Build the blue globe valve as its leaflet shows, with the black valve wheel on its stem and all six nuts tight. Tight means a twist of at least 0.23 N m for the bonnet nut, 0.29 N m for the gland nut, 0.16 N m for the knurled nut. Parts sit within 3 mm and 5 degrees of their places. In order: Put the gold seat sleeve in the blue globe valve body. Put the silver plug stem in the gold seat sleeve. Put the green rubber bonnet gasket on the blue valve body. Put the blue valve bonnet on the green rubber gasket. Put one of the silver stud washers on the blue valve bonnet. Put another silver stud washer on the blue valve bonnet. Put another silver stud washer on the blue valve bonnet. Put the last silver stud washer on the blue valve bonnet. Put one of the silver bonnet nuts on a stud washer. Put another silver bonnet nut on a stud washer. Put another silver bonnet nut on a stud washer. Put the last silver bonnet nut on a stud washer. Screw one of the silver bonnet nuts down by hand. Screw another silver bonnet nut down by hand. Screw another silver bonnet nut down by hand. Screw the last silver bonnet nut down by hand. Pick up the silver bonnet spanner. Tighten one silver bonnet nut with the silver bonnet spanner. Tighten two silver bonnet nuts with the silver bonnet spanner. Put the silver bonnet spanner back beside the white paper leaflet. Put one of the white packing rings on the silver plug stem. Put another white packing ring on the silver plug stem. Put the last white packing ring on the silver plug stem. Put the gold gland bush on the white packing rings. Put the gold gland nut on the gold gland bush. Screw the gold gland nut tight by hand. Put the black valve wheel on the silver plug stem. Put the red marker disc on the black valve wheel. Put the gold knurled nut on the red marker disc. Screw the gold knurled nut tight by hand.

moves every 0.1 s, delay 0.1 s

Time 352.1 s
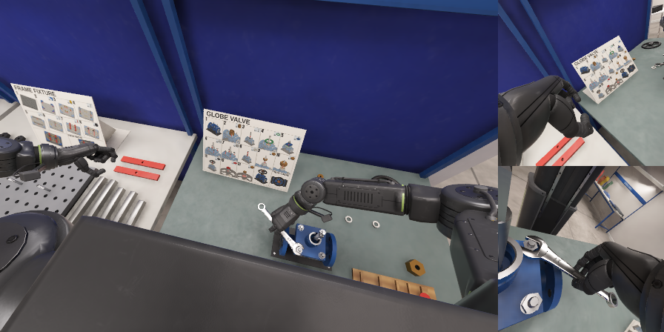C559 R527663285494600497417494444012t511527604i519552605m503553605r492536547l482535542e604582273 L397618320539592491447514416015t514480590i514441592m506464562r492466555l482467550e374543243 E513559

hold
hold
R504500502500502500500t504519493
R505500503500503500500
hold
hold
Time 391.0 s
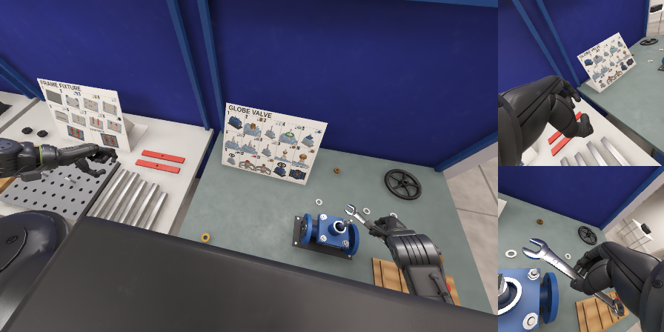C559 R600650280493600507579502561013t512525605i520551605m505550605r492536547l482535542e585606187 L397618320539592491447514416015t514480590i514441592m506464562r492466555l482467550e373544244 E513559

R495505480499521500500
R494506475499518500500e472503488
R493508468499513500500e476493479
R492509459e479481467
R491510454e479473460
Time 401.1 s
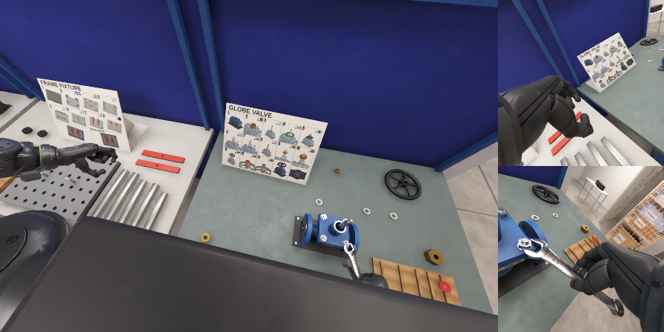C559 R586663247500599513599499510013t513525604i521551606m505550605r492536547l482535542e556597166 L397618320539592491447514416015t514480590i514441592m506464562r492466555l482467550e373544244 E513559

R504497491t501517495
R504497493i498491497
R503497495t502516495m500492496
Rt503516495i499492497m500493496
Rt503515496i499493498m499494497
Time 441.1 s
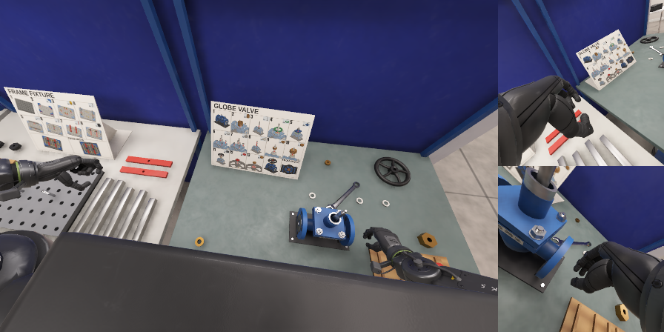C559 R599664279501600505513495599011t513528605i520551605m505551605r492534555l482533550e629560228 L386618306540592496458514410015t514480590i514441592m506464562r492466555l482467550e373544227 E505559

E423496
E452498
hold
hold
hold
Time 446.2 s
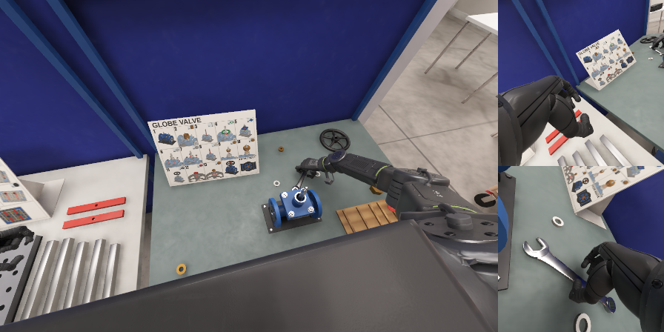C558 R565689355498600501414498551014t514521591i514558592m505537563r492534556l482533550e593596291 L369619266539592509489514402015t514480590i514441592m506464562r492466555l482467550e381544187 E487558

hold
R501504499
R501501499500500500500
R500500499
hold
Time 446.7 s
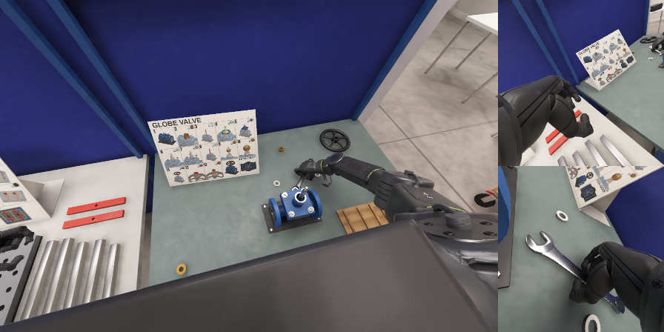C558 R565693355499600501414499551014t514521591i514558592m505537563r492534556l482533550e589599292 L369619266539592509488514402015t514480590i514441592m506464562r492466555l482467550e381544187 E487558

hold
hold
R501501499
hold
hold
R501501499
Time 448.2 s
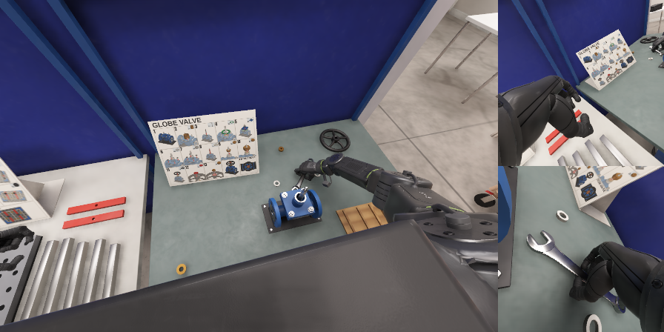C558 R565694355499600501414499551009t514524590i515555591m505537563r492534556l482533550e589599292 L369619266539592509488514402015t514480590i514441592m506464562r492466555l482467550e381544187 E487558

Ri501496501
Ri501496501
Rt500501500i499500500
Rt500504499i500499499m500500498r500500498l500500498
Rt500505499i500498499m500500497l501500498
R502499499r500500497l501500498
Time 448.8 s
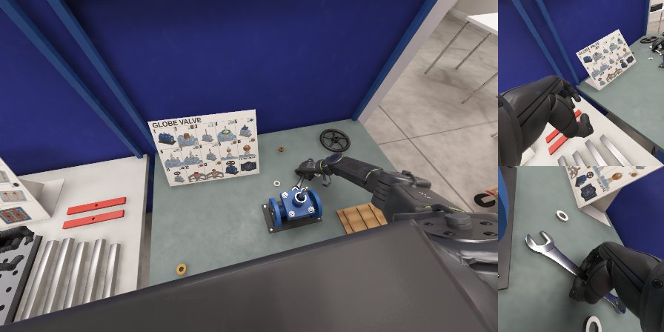C558 R564694355499600501414499551008t514523590i515551591m505537562r492534555l482533550e588599292 L369619266539592509489514402015t514480590i514441592m506464562r492466555l482467550e381544187 E487558

R502494499t501504499i501495498m500500497l501500498
R505487499r500500498
R513480499500503500500t500504499m500500497r500500498l500500498
R522476499500506500500i501495499r500500498l500500498
R532478498500509501500t500505498i500496499m500500497r500500498
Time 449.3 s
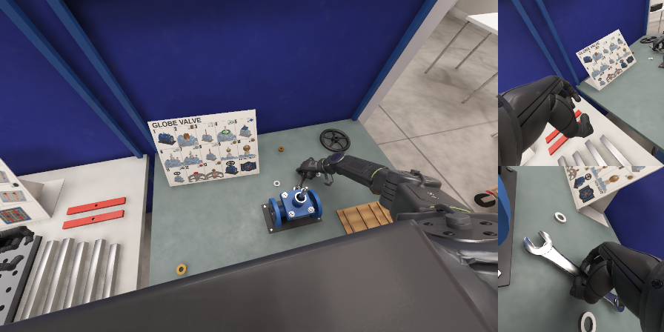C558 R566690355499600501414499552006t515525590i516550590m505537558r492534552l483533547e593596291 L369619266539592509488514402015t514480590i514441592m506464562r492466555l482467550e381544186 E487558

R538483497500512501500i500496499r500500498l500500498
R541488493500514501500
R540492486500514500500t501506497i501495498m500500498r500501498l500501498
R535496476501513500500
R529500468501511500500
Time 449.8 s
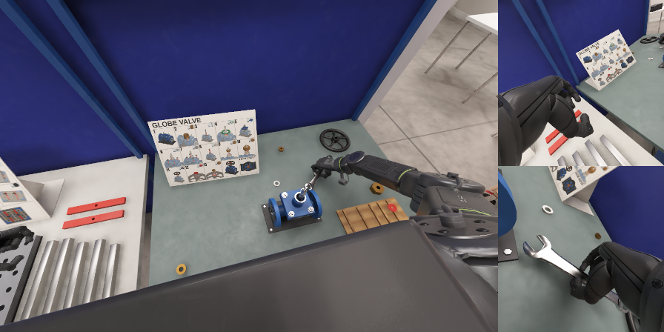C558 R582683352499600501425499566006t514525591i515549591m505537554r492534549l482533544e604590285 L369619266539592509489514402015t514480590i514441592m506464562r492466555l482467550e381544187 E487558

R521505463500507500500
R514508462m500501499r499501499l500501500
R505510466
R499511471
R495510478
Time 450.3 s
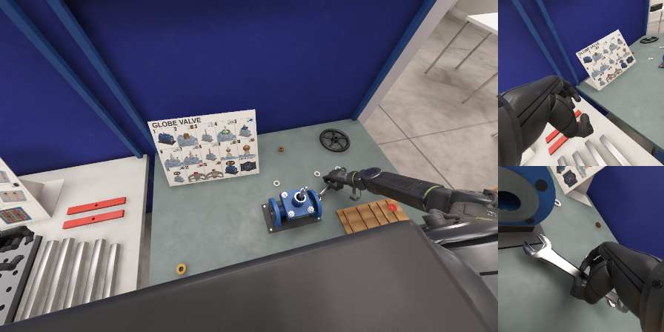C558 R590686338499600501432498573006t514525591i515549591m505538553r491535547l482535543e612587274 L369619266539592509488514402015t514480590i514441592m506464562r492466555l482467550e381544187 E487558

R494509484
R495508490
R497507495
R499506498i501496499r500501499
R500505499
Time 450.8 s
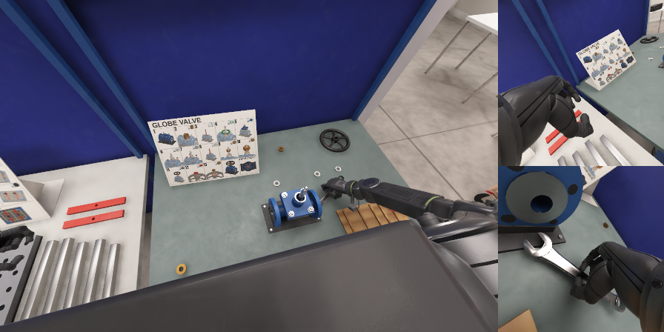C558 R588690332499600501432498573006t514525591i515549591m505538552r491535547l482535543e612589270 L369619266539592509488514402015t514480590i514441592m506464562r492466555l482467550e381544187 E487558

R500504500
Rt500505498i500497499
Rt500501499i500499499
Rt500499500i500500499
Rt500498500i500501499
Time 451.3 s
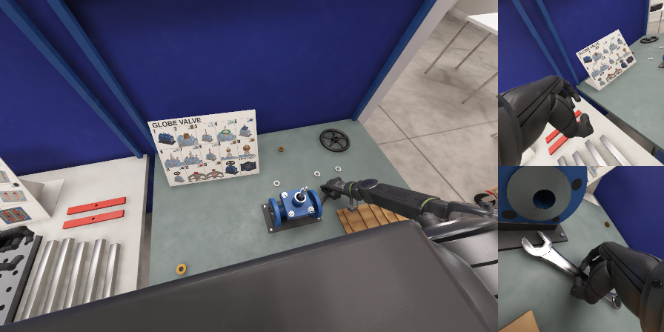C558 R588692332499600501432499573006t514525591i516550592m505538552r491536547l482535543e611591270 L369619266539592509489514402015t514480590i514441592m506464562r492466555l482467550e381544187 E487558

R501500499t500497500i500501499
Rt500497500i500502500
Rt500495500i499507500m500499504r500498502l500499503
Rt500498500m500498506r500498505
Ri499505500m500498506r500499504
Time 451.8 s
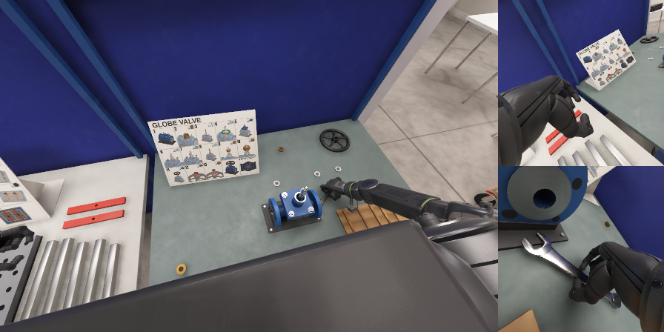C558 R588692331499600501432499573012t514521591i515554591m505537553r491536547l482534544e611591270 L369619266539592509488514402015t514480590i514441592m506464562r492466555l482467550e381544187 E487558

Rm500500505r500500502l501498503
Rm500501504r500500502l501499503
hold
Rr500500502
Rr500500502l500500501
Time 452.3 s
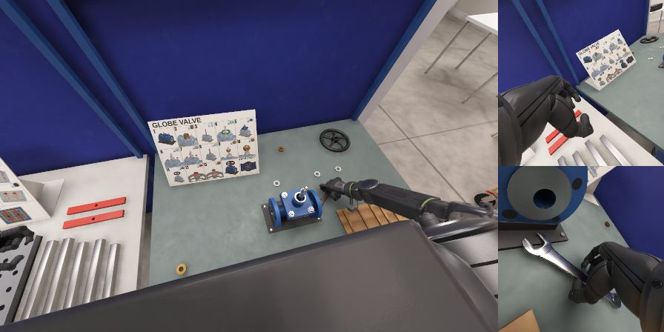C558 R588692331499600501432499573015t514520591i514559591m505537562r492534553l482533549e611591270 L369619266539592509488514402015t514480590i514441592m506464562r492466555l482467550e381544187 E487558

Rl500500501
Rr500500502
R500498500
R500492500
R499485500
R499481500
R499481499
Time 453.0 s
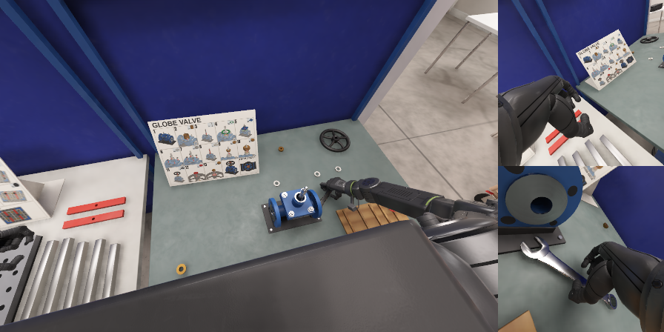C558 R588688332499600501432499573015t514520591i514559591m505537562r492534555l482533550e612589270 L369619266539592509489514402015t514480590i514441592m506464562r492466555l482467550e381544187 E487558

R500487500
R500494499
hold
hold
hold
Re499507492
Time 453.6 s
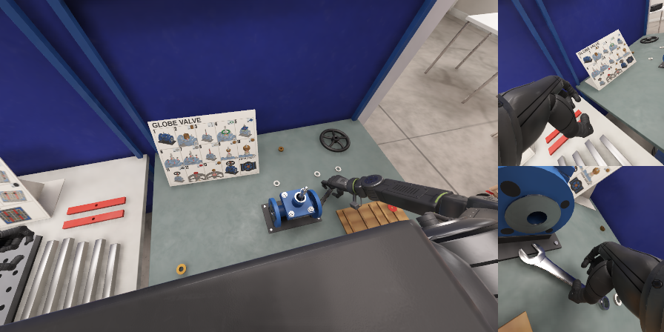C558 R588684332499600501432499573015t514520591i514559591m505537562r492534555l482533550e615584270 L369619266539592509488514402015t514480590i514441592m506464562r492466555l482467550e381544187 E487558

R500500500e497513485
Re495518480
Re493521477
Re490524475
R501500499e485528474
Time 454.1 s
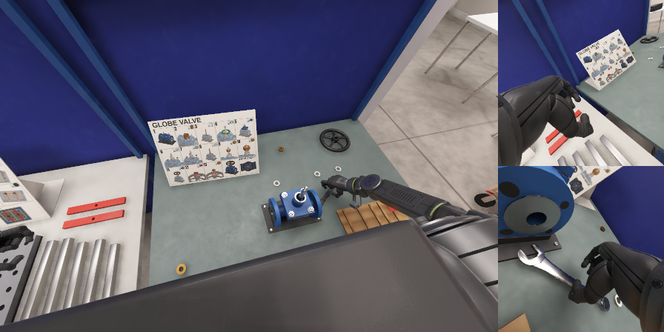C558 R587684332499600501432498573015t514520591i514559591m505537562r492534555l482533550e614589264 L369619266539592509488514402015t514480590i514441592m506464562r492466555l482467550e381544187 E487558

R501500500501500500500e480531473
R501500499e473535474
Re467537476
Re460538481
R501500500e454538487
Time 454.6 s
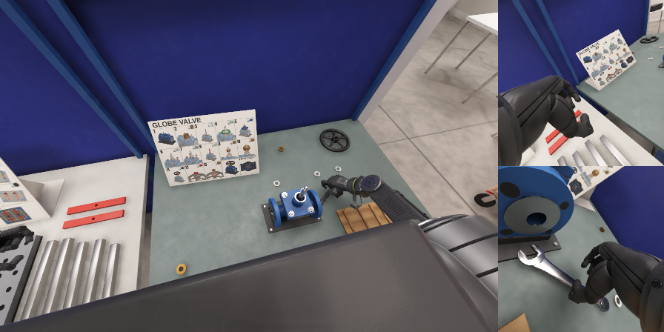C558 R587684332498600502432497573015t514520591i514559591m505537562r492534555l482533550e604603253 L369619266539592509489514402015t514480590i514441592m506464562r492466555l482467550e381544187 E487558

R501500500e449536494
Re451530500
hold
hold
R500500501500500499500
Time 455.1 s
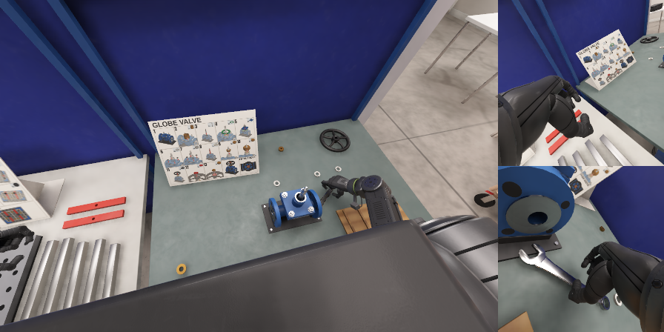C558 R588684332498600502432498573015t514520591i514559591m505537562r492534555l482533550e585617250 L369619266539592509489514402015t514480590i514441592m506464562r492466555l482467550e381544187 E487558

hold
hold
hold
Rt500499502i499502503m500500502
Rt500493508i500509510m499502513
Rt500482513i501520513m499516533
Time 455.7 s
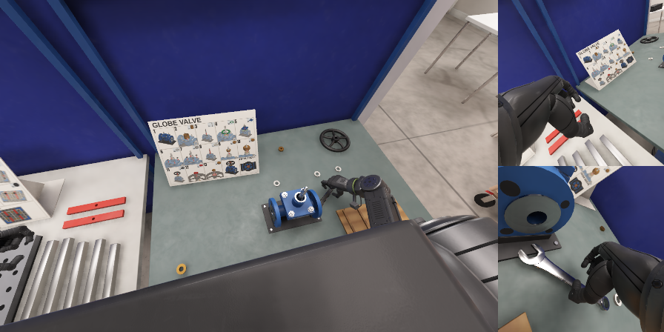C558 R588684332499600501432498573017t514519592i514560594m505537564r492534555l482533550e584617250 L369619266539592509489514402015t514480590i514441592m506464562r492466555l482467550e381544187 E487558

Rt499475511i505525509m499536539
Rt500477504i505517503m501545526
Rt499487499i504509499m501536510
Rm501520500
Rm500509499
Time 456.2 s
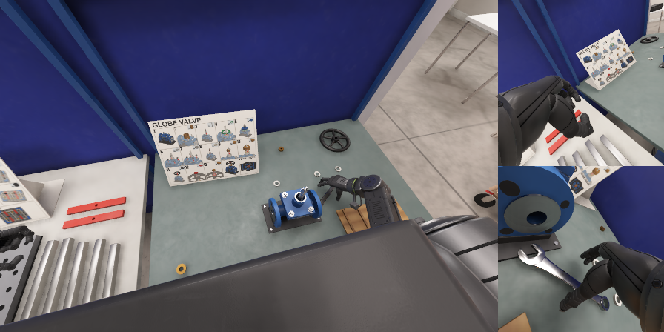C558 R588684332499600501432498573081t513490604i519588605m505584606r492534555l482533550e584617250 L369619266539592509488514402015t514480590i514441592m506464562r492466555l482467550e381544187 E487558

R501499499t499501500i501499500m500500499
R501492499t499506501i501493501m500492500
R501481499t500511501i500488500m500487500e502500494
R502473500t500515500i500492499m500487500
R503471501500500501500t500512500i500495498m500487500
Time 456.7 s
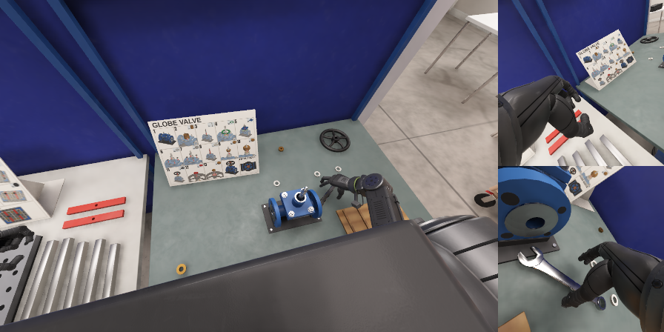C558 R588680332499600502432498573067t513498605i520577607m505578605r492534555l482533550e585617249 L369619266539592509488514402015t514480590i514441592m506464562r492466555l482467550e381544187 E487558

R504487501t500512500i500493499m500488500
R504510500t500513500i500488500m500488500
R503524500t500506500i500487500m500495500
R501525500t500504500i500495500m500496500
R500518500t500503500i500495500m500497500
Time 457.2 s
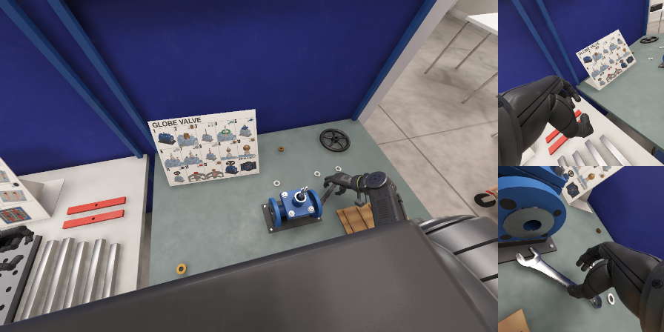C558 R589680332498600501432498573035t513515604i520563605m505563605r492534555l482533550e585617249 L369619266539592509488514402015t514480590i514441592m506464562r492466555l482467550e381544187 E487558

R500510500
Rt500501500i500499500m500499500
R501501499t500506499i500497499m500497499r500500498l500500499
Rt500499500i501500500m500501500r500499500l500500501
Rt500504500i500498500m500499500l501500500
Rt500499501i500501501m500501501r500500501l500500501
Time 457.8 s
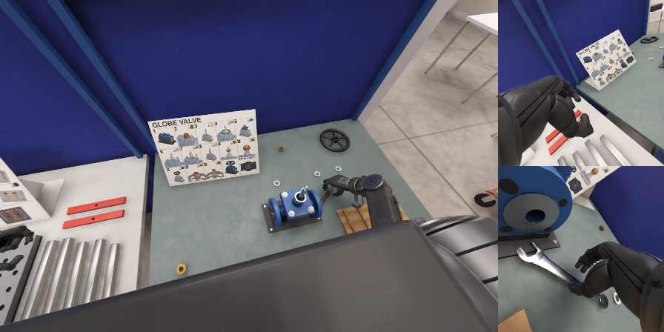C558 R589684332498600501432498573027t513519604i520559605m505559605r492534555l482533550e584617251 L369619266539592509489514402015t514480590i514441592m506464562r492466555l482467550e381544187 E487558

hold
Rt500499500i500501500
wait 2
R501508499501499501500
R501515499501497501500
R500518499
R500515500
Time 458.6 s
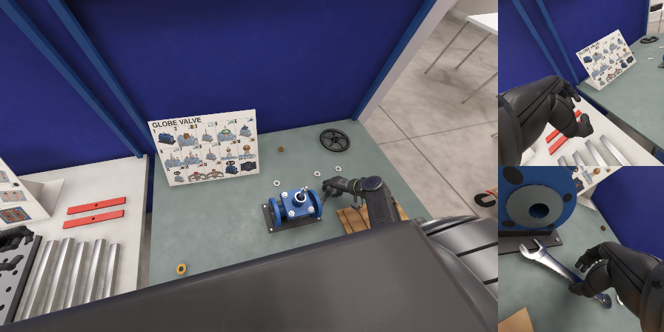C558 R589687332497600502431497572028t513519605i520560605m505560605r492534556l482533550e584618252 L369619266539592509488514402015t514480590i514441592m506464562r492466555l482467550e381544187 E487558

R500509500
hold
hold
hold
Rt500503500i500497500m500497500
Rt500505500i500492500m500495500
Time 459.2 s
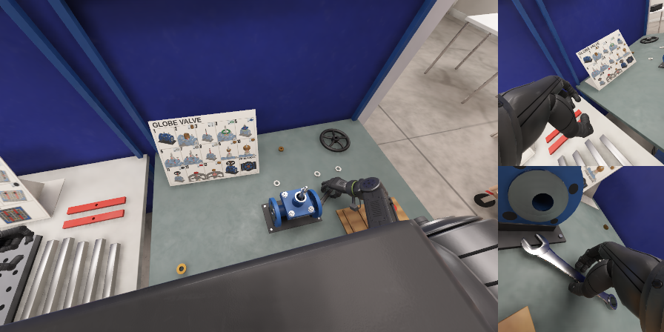C558 R589690332498600502430497571028t513519604i520560605m505560605r492534556l482533550e584618254 L369619266539592509489514402015t514480590i514441592m506464562r492466555l482467550e381544187 E487558

Ri500495500m500495500
Rt500505500i500495500m500495500
Rt500506500i500496500m500495500
R500503500t500506500
Rt500507500
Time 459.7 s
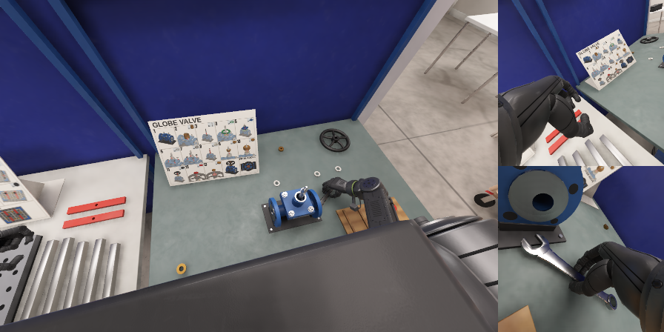C558 R589690332498600502430497571019t513521605i520552605m505553606r492534556l482533550e584618254 L369619266539592509489514402015t514480590i514441592m506464562r492466555l482467550e381544187 E487558

Rt500507498i500498499m500498499l501500499
Rt501515495i499494498m500494497r500500498l501500498
Rt502521493i498491497m500491496
Rt502523492i498490496m500491495r500500497l501500498
Rt503526489i498488495m499489494l501500498
Rt503526490r500500498
Rm499489495r500500498l500500498
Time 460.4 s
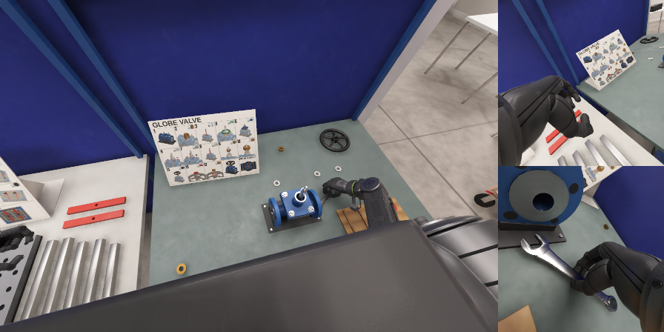C558 R589690332498600502430497571012t513524604i520549605m505549604r492534553l483533548e584618254 L369619266539592509488514402015t514480590i514441592m506464562r492466555l482467550e381544187 E487558

Rt503526490r500500498l500500498
hold
R500501500t502523492i498490497m500491496r500500498l500500498
R501496500t502521493i498491497r500500498
R502489501t502520494m499492497r500501498l500501499
R504479504t502518495i498492497l500501499
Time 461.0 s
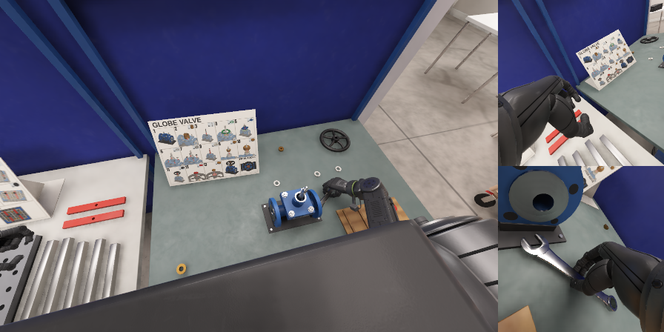C558 R589689332498600502430497571013t513524604i520549605m506550605r492534549l482533544e583618254 L369618266539592509489514402015t514480590i514441592m506464562r492466555l482467550e381544187 E487558

R506471505t502516495m499493497
R506465504t501514496i499494498m500494498r499501499l500501499
R505461503t501512497m500495498
R503459502
R502458500r500501499l500501500
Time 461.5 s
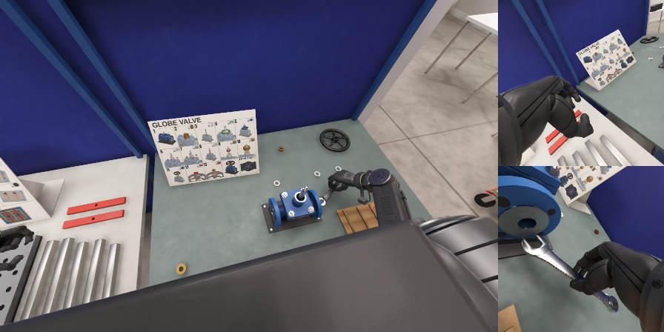C558 R591675334498600502430497572013t513524605i520550605m505550605r491535547l482535543e587616251 L369618266539592509489514402015t514480590i514441592m506464562r492466555l482467550e381544187 E487558

R501460500t501511497i499494498e519488491
R501462499i499495498e524483491
R500467499m500495498e526481493
R501471499e521485495
R500477500t501512496i499494498m500494497e516488497
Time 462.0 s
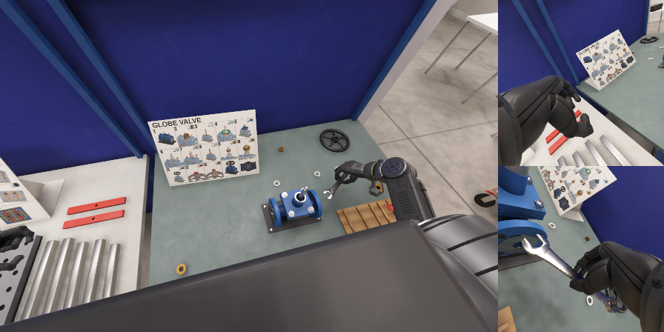C558 R591659334498600502430497572014t513524605i519550605m505550605r491536547l482535543e596610246 L369619266539592509489514402015t514480590i514441592m506464562r492466555l482467550e381544187 E487558

R500482500t501514496i499493498m499494497e512490498
R500489500e508493499
Rt501517495i499491497m499492497
Rt501518494m500492496
R501499499
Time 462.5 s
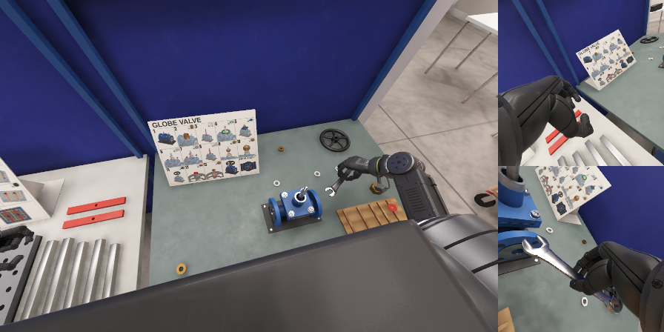C558 R591653334498600502430497571013t513524605i520550605m505550605r491536547l482535543e601606245 L369619266539592509488514402015t514480590i514441592m506464562r492466555l482467550e381544187 E487558

Rt501517495
hold
R501501495500503500500
R502504485500512500500t501516495i499492497m499493497
R506506470500525500500t501515495i499493497
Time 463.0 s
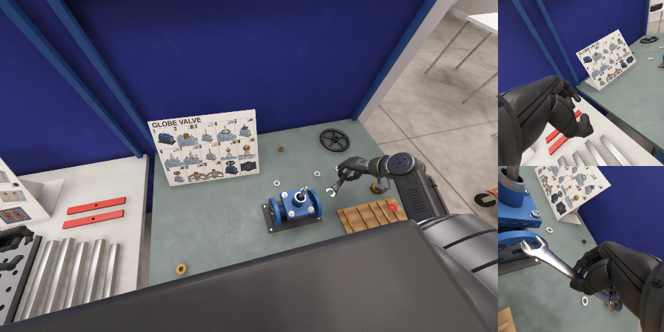C558 R591653333498600502432497573013t513524605i520549605m506550605r491536547l482535543e601606245 L369618266539592509488514402015t514480590i514441592m506464562r492466555l482467550e381544187 E487558

R512504453500538500500m499494497e476503435
R521497442500547500500e472496425
R527487440500549499500t502517495i498492497m500492497e473487426
R529480445500544499500t502520493i498490496m500491496e478482437
R525479457500534500500t502521493m500490496e485481454
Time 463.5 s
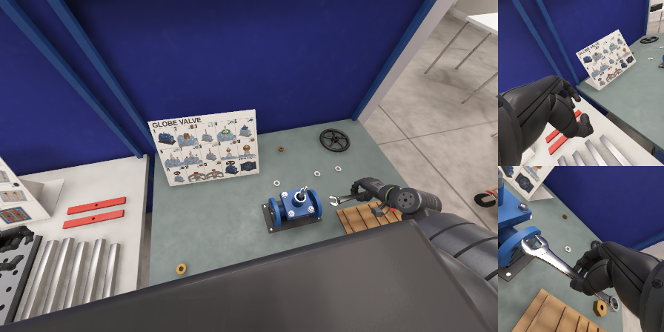C558 R599652312499600503486497599013t513524605i520550605m505550605r491536547l482535543e591606219 L369619266539592509489514402015t514480590i514441592m506464562r492466555l482467550e381544187 E487558

R517485473500522500500e491486472
R509492488499511500500e496492487
Re499497496
Rt502519494i498491497m499491496
R501500500t502518494i498492497m499492496
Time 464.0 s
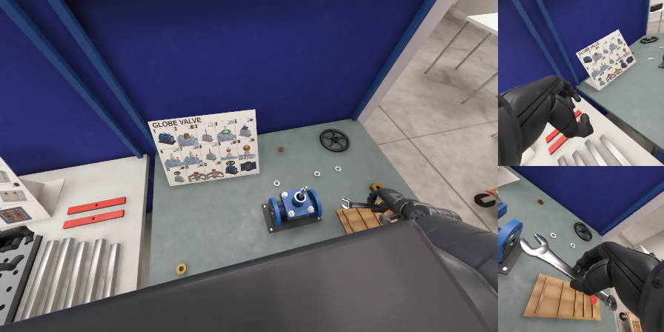C558 R604647303500600503512497599013t513524605i520549605m506550605r491536547l482535543e587601206 L369619266539592509489514402015t514480590i514441592m506464562r492466555l482467550e381544187 E487558

Rt502517495
R499500499t502516495
R494502499i499492497m499493496
R487504497
R479506496m499493497
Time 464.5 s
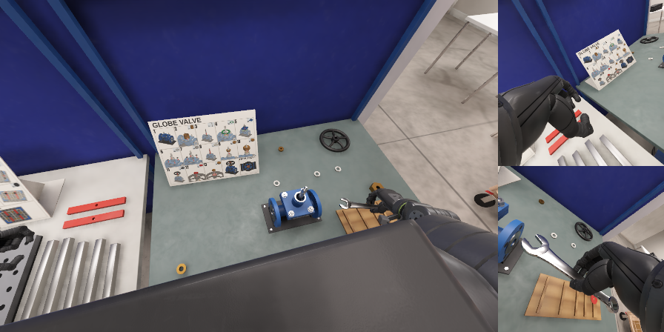C558 R603648302500600502512498599013t513524605i520549605m506550605r491536547l482535543e586601206 L369619266539592509488514402015t514480590i514441592m506464562r492466555l482467550e381544187 E487558

R473508494t501518494m499492497
R469511493t501519494i498491497
R468513493e481503491
R472514494500500501500t502518494m500491496e490499492
R477514495e498496493
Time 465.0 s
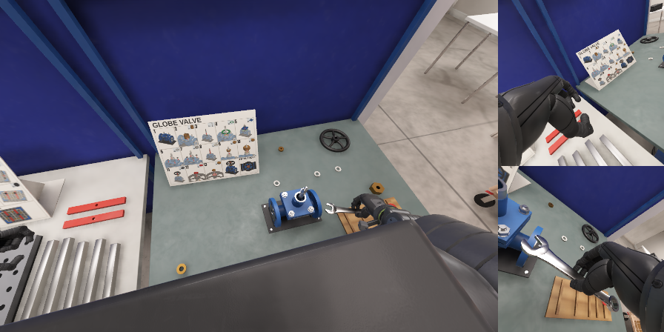C558 R591652300501600502512497599013t513524605i520550605m505550605r491536547l482535543e578604203 L369619266539592509489514402015t514480590i514441592m506464562r492466555l482467550e381544187 E487558

R485513497e502496496
R491512498t502516495m499492496e504496498
R496508499e503498499
R499505499e501499499
Rt501516495i498492497m500493497
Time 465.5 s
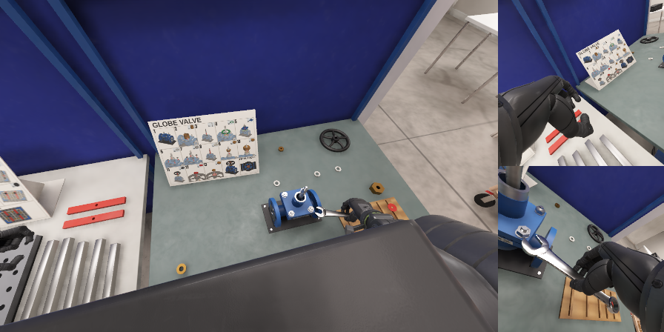C558 R585657299500600502512498599013t513524605i520550605m505550605r491536547l482535543e578602201 L369619266539592509489514402015t514480590i514441592m506464562r492466555l482467550e381544187 E487558

hold
Rt501517495i498491497
hold
hold
hold
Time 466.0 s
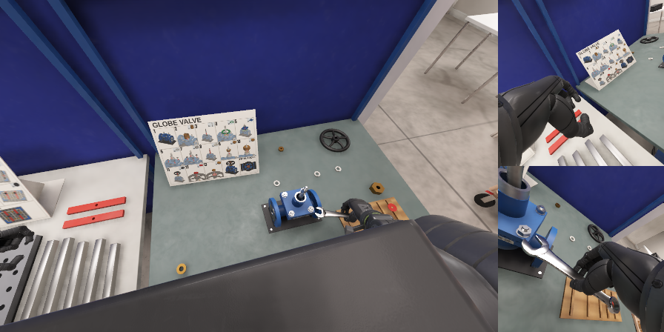C558 R585657298500600502512498599013t513524605i520550605m505550605r491536547l482535543e578602201 L369619266539592509489514402015t514480590i514441592m506464562r492466555l482467550e381544187 E487558

hold
R501500501t501515496i499492497
R501500502
hold
hold
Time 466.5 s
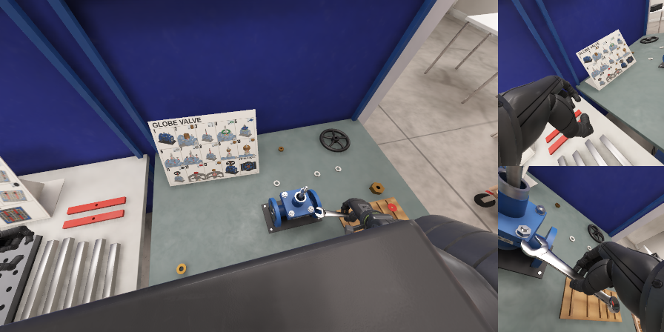C558 R585658299500600502512498599013t513524605i520549605m505550605r491536547l482535543e578602201 L369619266539592509488514402015t514480590i514441592m506464562r492466555l482467550e381544187 E487558

Rt501514495i499493497m500494497
Rt501514496
hold
R500500501t501518495i498492497m499493497
R500501503499498501500t502520493i498491496m499492496e511497503
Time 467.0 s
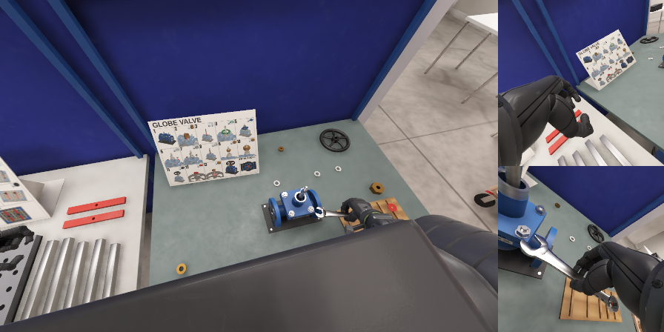C558 R585658299500600502512498599013t513524605i520549605m506550605r491536547l482535543e578602202 L369619266539592509489514402015t514480590i514441592m506464562r492466555l482467550e381544187 E487558

R499501504499497501500e516496505
R499501505499497501500
R499501505499497501500t502520493i498490496m500491496
R499501505499497502500t502521493i498489496m499490496
R498501504499497502500t502522492m499490495
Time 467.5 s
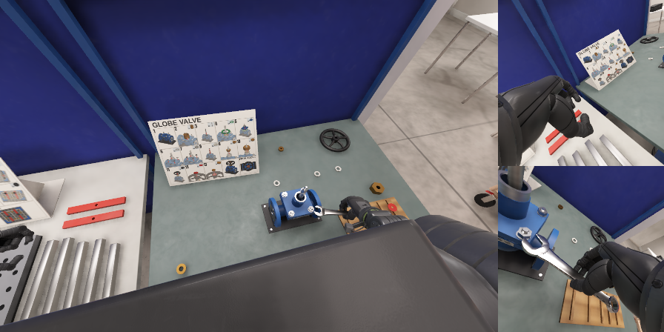C558 R584658301499600501508499600013t513524604i519550605m505550605r491536547l482535543e582601203 L369618266539592509488514402015t514480590i514441592m506464562r492466555l482467550e381544187 E487558

R498501502
R498500503t502521493m500491496
R499500504500498500500t502520493
R500500506500496500500m500492496
R501500507500495500500t501519494i499490496
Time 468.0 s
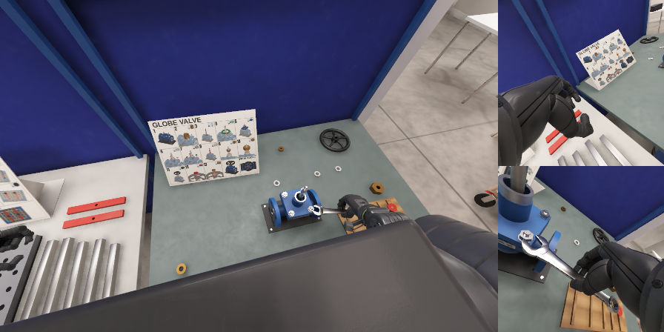C558 R583658302497600500505500600013t513524605i519549605m505550605r491536547l482535543e585602205 L369618266539592509489514402015t514480590i514441592m506464562r492466555l482467550e381544187 E487558

R501500507500494500500t501518494
R501500507500493500500i499491497
R501500507500493500500m500492497
R500499507500492500500t502517495
R500499507500492500500
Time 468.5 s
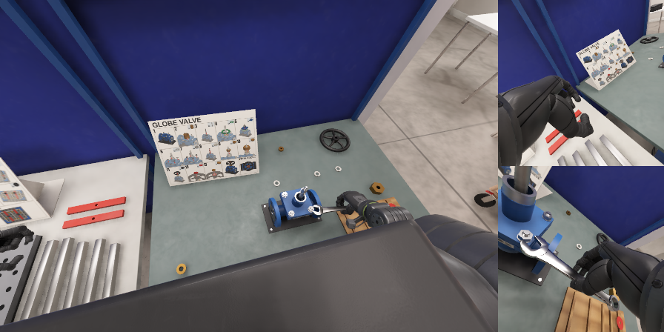C558 R583658305498600500495500600013t512524605i520549605m505550605r491536547l482535543e590600209 L369618266539592509488514402015t514480590i514441592m506464562r492466555l482467550e381544187 E487558

R499500507500492500500t502516495i498492497
R499500507500493500500t502515495m499493496
R499499507500493500500t502514496i498493498m499494497
R498499505500495501500t501515496i499493497
R497500503t502518495i499491497m500492497
